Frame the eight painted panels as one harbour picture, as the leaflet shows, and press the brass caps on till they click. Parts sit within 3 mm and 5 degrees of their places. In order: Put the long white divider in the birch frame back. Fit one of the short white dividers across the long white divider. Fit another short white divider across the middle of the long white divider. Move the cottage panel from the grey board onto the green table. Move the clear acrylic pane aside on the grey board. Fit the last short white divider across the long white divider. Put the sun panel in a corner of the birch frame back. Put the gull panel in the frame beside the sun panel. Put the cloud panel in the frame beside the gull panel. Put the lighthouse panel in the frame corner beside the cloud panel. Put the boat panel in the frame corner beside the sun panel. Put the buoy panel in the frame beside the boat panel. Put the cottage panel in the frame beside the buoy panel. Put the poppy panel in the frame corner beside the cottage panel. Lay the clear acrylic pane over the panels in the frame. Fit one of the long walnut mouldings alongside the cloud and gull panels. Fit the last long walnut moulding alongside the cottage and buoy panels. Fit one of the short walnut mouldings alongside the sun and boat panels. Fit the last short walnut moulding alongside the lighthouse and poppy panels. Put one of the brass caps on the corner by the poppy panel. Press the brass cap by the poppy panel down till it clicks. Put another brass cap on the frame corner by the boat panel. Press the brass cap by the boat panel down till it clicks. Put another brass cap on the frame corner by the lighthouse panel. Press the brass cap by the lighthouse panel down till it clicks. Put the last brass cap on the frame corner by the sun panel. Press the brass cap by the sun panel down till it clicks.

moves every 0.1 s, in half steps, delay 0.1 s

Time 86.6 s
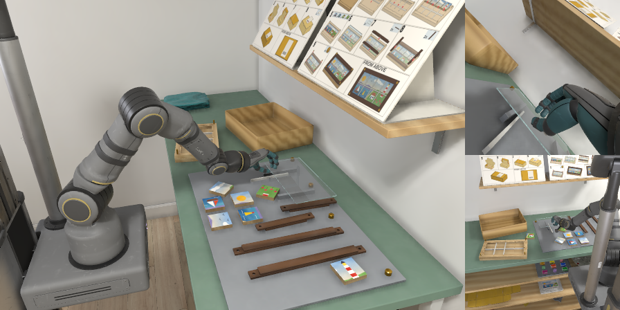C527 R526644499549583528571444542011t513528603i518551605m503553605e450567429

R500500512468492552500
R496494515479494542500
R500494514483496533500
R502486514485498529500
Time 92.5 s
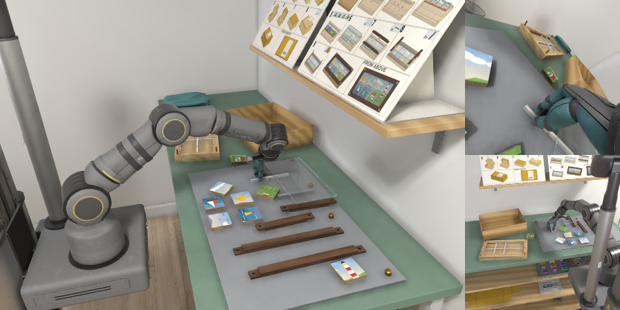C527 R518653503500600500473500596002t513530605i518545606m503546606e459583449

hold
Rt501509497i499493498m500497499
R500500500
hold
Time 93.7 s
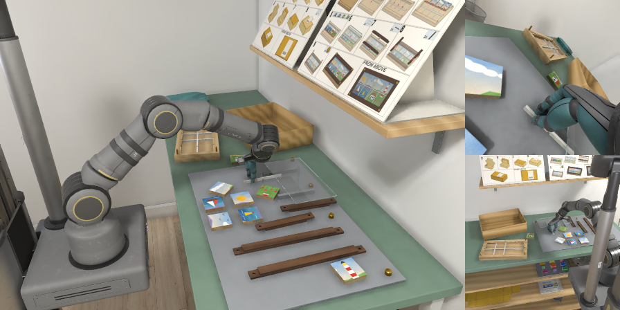C527 R510653501500600500473500596001t513532605i518545606m503546606e455577447

R444492481
R457472485
R470448491
R475424508
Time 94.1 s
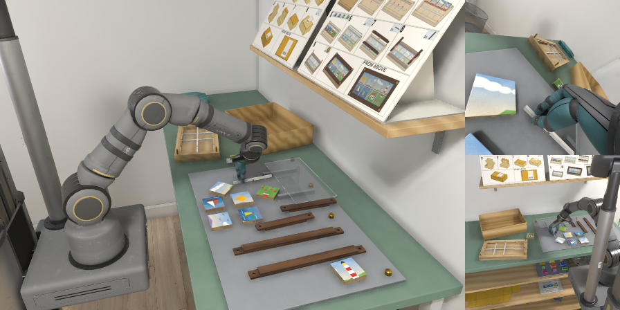C527 R503651498500600500473500596001t513532605i518545606m503546606e450570445

R469412530500502500500
R445428566502506498500
R416452602502510498500
R395478630502512498500
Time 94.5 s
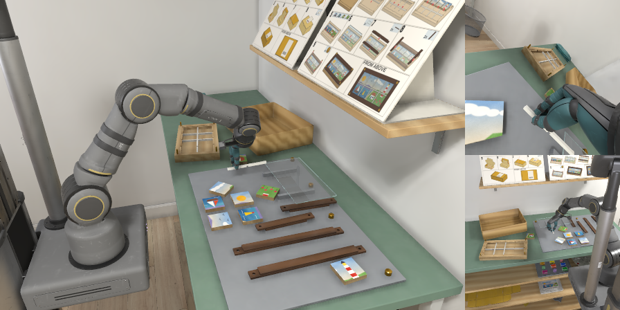C527 R497640504501600500474500597001t513532605i518545606m503546606e444566444

R383492646503514495500
R380498653503514495500
R376498653503516495500
R377498655503516495500e453508559
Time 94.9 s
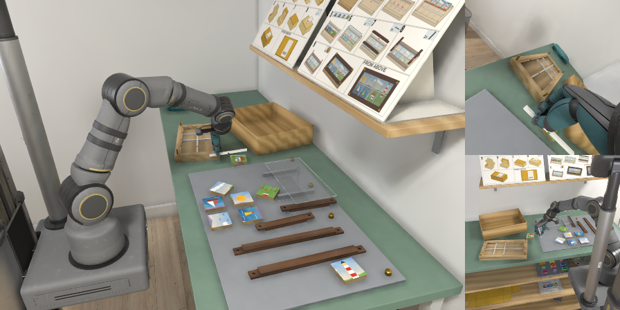C527 R481639525503600501481500598001t513532605i518545606m503546606e436563448

R377498655503516495500
R378500651503514495500
R385504642503514495500
R404518616503512495500
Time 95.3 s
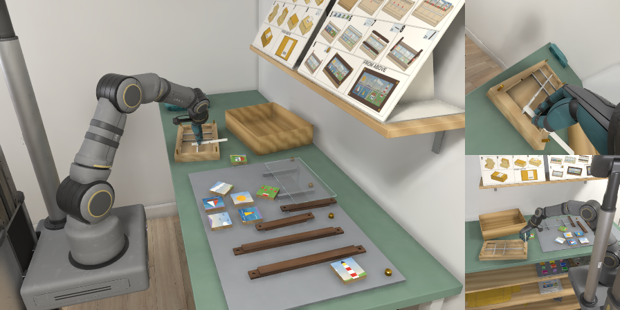C527 R463639548505600501489500599001t513532605i518545606m503546606e430565457

R428534588
R458544552504506497500
R480544526
R493534509
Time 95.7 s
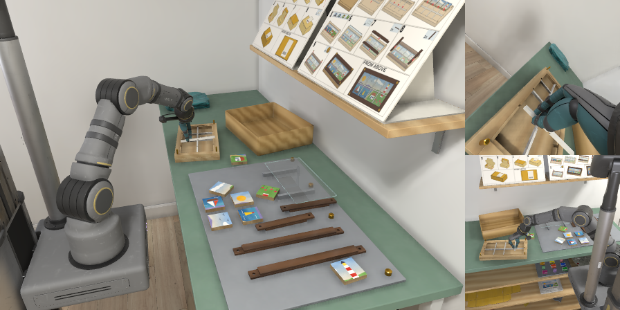C527 R453643562507600501493499600001t513532605i518545606m503546606e425570467

hold
hold
hold
hold
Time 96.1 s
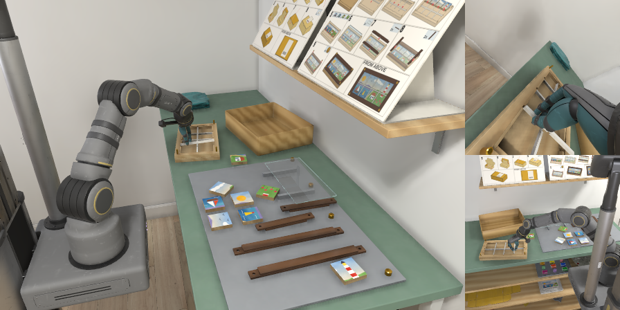C527 R452647563508600502494498600001t513532605i518545606m503546606e426571468

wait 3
R501498496
hold
Rt500508497i500494498m501496498
hold
hold
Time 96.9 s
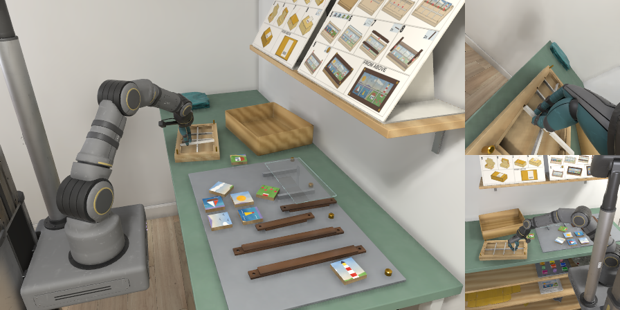C527 R452647563507600502494498600001t513532605i518545606m503546606e426571468

R502500500502500502500
R502502502504500501500
R502504502
R502504502
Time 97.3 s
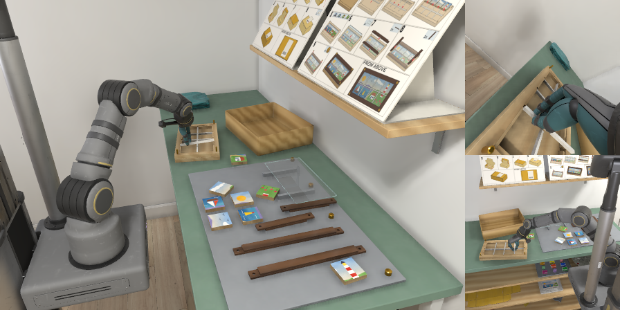C527 R452647563507600503494498600001t513531604i518544606m504545605e426571468

R500504502
R501504504
R499502504
R499500504
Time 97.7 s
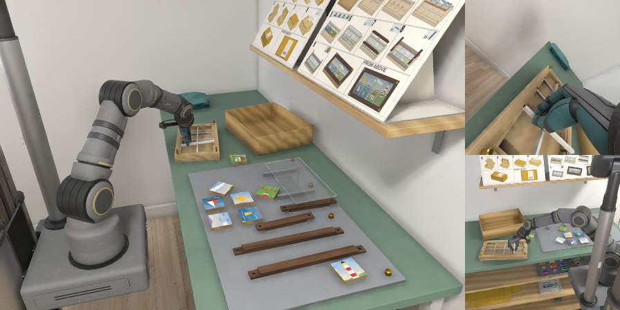C527 R452648563507600504494497600001t512531604i518544606m504545605e427571468

R499500504
hold
R498500502t502509497
R498500502
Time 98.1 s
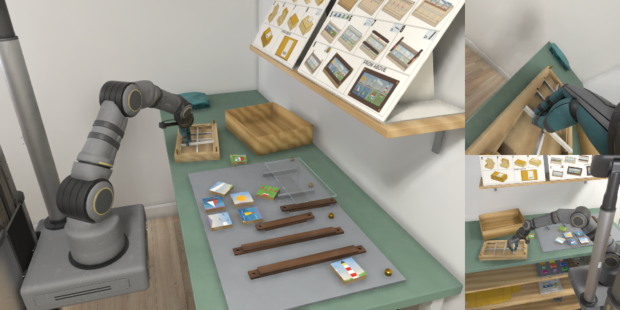C527 R452648564507600504494497600001t512531604i518544606m504545605e426572469

R498500500500500502500
R500502498499500506500
R500502498500500510500
R502502498500500512500
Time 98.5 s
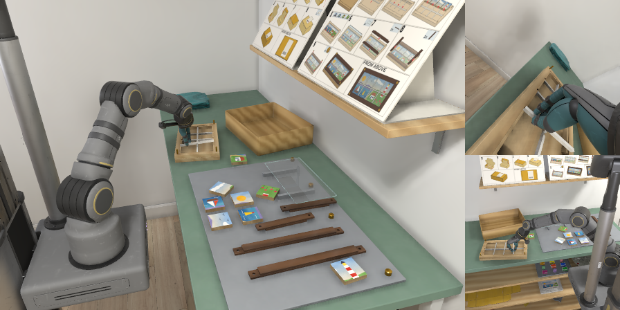C527 R451648564506600504494497600001t513531604i518544606m504545605e427572469

R502502498500500510500
R501502496499500508500
R503502495
R503502493
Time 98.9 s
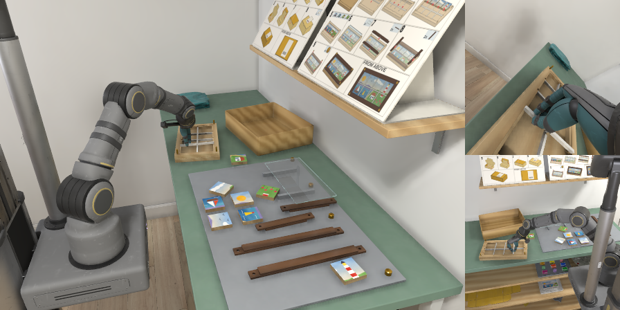C527 R452649564501600504494497600001t513531604i518544606m504545605e429573469

hold
R503500493500500502500
hold
hold
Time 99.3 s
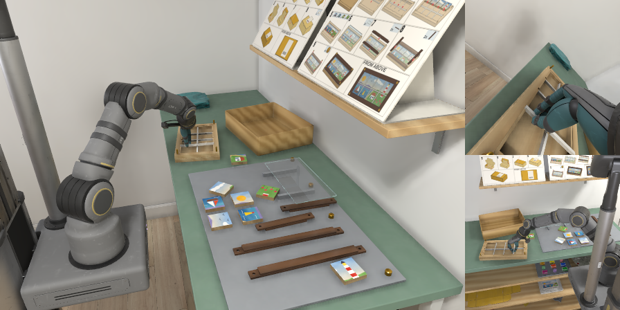C527 R452649564500600503494497600001t513532604i518545606m504545605e429573469

hold
hold
hold
R504502499498500502500
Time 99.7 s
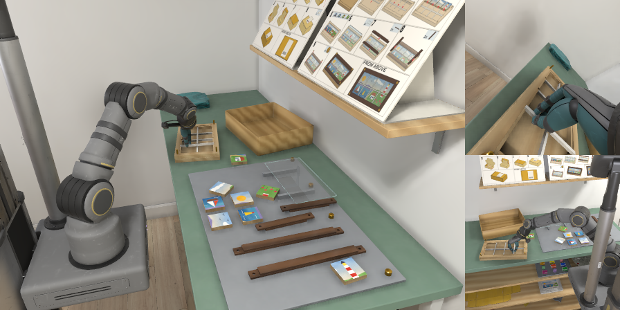C527 R452649563499600504494496600001t513532604i518545606m504546605e429573469

R506506499499500504500
R506508501
R504508499
R500504500
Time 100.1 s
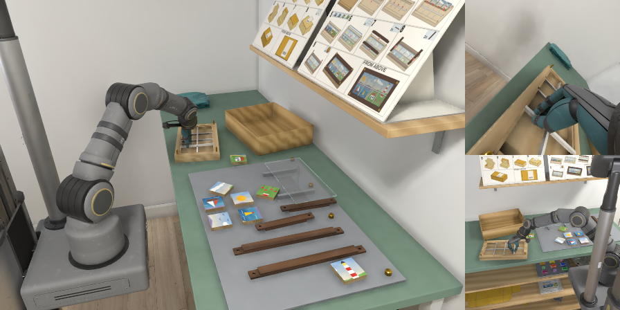C527 R452650563498600503494497600001t513532604i518545606m504545605e430574469

R496502499
R495502497
hold
R501500496
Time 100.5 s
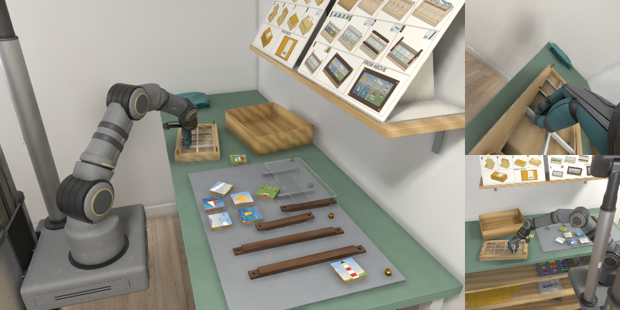C527 R452651564497600503494497600001t513532604i518545606m504545605e430574469

R504500497
R504502497
R502504500t501506498i499495498m500497498
Rt500502500i500498500m500499500
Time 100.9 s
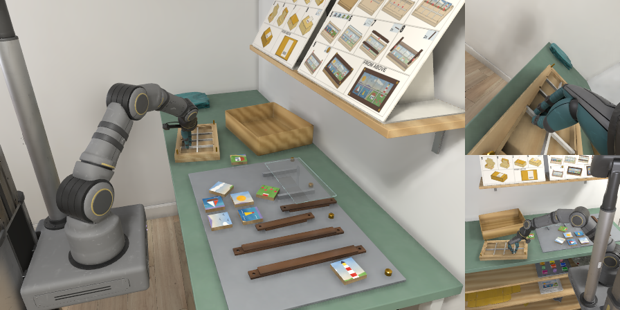C527 R452651563497600503494497600001t513532604i518545606m504545605e430574469

Rt500499500i500501500m500501500
Rt500499500i500502500m500502500
Rt500499500i500502500m500502500
Rt500498500i500503500m500503500
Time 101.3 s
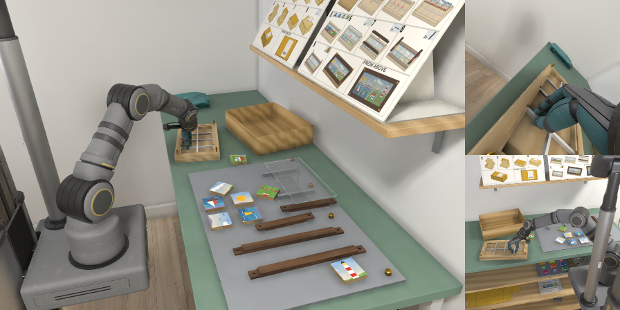C527 R452651563497600503494497600004t513530605i518546606m504547605e431574469

Rt500495500i500506500m500505500
Rt500494500
Ri500504499
Rt500496499
